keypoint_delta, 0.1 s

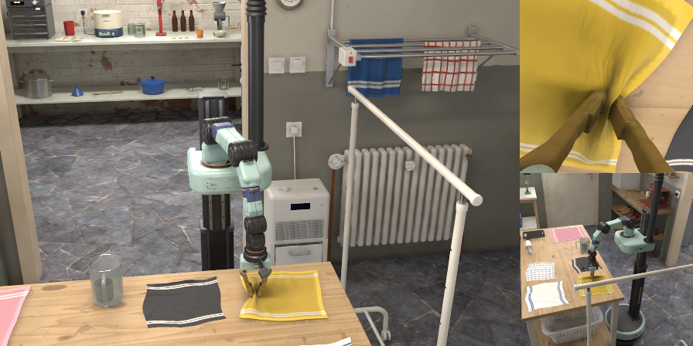R -10 1003 1489, 0 100 0, -100 0 -5, 4. Camera 1019, 0 39 92, 100 0 0

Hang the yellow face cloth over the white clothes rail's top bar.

R500498499496500502505500502
